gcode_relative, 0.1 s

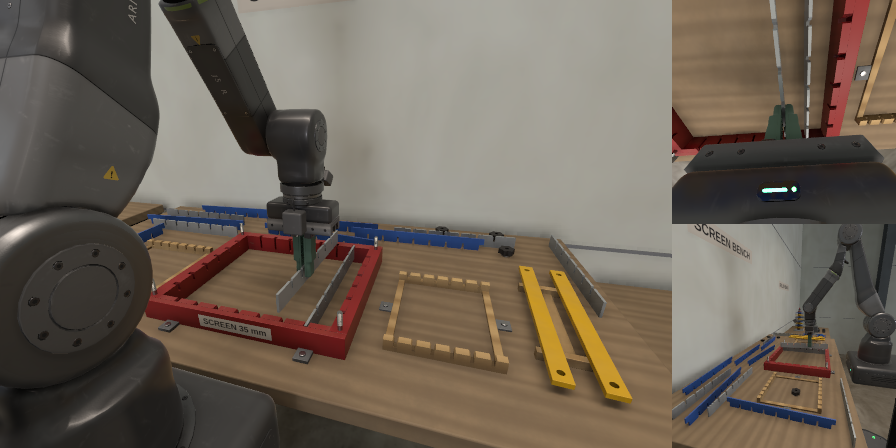R 388 -69 73, -5 0 -100, 1 -100 0, 4. Base. Camera -61 -279 345, 88 30 -36, 31 -95 -2

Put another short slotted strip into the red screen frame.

G91 G1 X0.3 Y0.0 Z-3.3 A0.0 B0.0 C0.0 S0.0
